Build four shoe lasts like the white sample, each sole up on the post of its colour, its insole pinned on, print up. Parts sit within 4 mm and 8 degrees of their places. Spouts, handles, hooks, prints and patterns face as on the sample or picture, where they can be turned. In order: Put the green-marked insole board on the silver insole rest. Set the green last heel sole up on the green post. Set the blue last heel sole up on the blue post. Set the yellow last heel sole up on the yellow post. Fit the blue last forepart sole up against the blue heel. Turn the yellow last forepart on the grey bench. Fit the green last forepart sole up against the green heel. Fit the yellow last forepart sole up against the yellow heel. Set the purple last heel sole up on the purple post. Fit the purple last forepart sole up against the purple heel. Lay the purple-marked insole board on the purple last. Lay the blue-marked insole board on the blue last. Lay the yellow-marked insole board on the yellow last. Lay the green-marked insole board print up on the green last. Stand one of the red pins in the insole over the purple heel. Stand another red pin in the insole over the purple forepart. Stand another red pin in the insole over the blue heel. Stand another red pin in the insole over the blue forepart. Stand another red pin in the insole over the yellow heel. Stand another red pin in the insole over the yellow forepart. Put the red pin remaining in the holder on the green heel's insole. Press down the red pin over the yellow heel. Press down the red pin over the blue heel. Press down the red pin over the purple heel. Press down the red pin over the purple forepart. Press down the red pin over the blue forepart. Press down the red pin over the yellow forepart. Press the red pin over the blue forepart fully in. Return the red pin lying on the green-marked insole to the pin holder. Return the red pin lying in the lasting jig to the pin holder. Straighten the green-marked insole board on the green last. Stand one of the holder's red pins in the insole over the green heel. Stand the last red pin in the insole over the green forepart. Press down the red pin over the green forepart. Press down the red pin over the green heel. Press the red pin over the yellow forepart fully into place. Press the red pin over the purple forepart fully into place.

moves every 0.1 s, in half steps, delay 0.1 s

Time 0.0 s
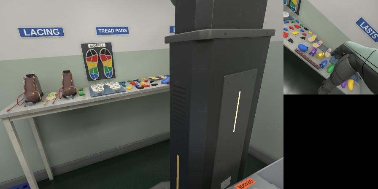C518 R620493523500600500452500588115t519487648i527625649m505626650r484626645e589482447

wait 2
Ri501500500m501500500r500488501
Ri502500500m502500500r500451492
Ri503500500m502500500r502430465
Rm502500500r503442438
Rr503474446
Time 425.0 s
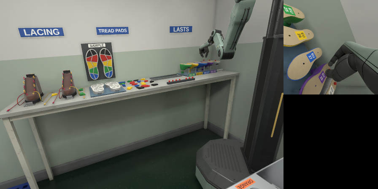C518 R670532642526591532437491577006t519538649i521575650m508553589r487548579e664521530

R483498425
R483498425
R483496425
R485498438
R490498459
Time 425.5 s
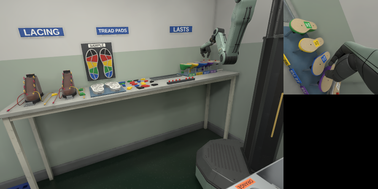C518 R665530622526591532437491577008t519537649i521575650m508553589r487548579e661529514

R493500478
hold
hold
hold
R505500512498500504500
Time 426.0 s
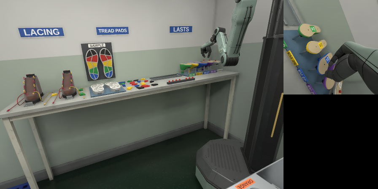C518 R663530616526591531437492577008t519537649i521575650m508553589r487548579e660530510

R509500530495502506500t500499499i500501500
R517500558489504512500
R524500583486504518500t500499500
R530500590487504520500
R527500586488504519500
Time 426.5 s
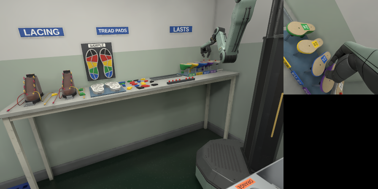C518 R667530627518595524440492579009t519536648i521576650m508553590r487548579e664525523

R526498584488504519500
R523498577489504517500
R523500573490504515500
R523502568490504515500
R519504562493502514500
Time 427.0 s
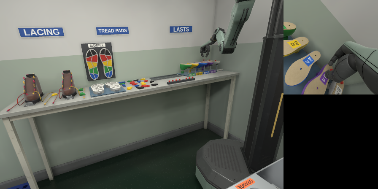C518 R673531649502599511444493582009t519536649i521576650m508553590r487548579e672509544

R514508550494502511500
R509518530497502505500
R503526511
R500522500
hold
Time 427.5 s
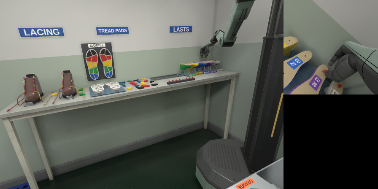C518 R676535660494600504446493584009t519536649i521576650m508553590r487548579e677497554

hold
R502510501
R502520501
R502524501
R502520501t500502500
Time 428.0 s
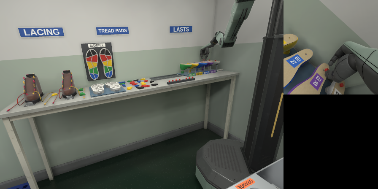C518 R676538660494600505446493584009t519536649i521576650m508553590r487548579e676498553

R502514501t500505500i500496500
R500510500t500505500
Rt500505500i500496500
Rt500505500i500496500
Rt500505500i500496500
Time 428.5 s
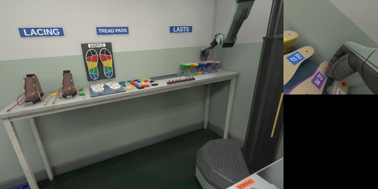C518 R677542660494600505446493584003t519540649i521573650m508553589r487548579e676499553

Rt500499500i500496500
Rt501504499i501497499m500500499
Rt501505498m500500497r500500497
Rt501508498i501497499m500500496r500500496
Ri500496499m500500496
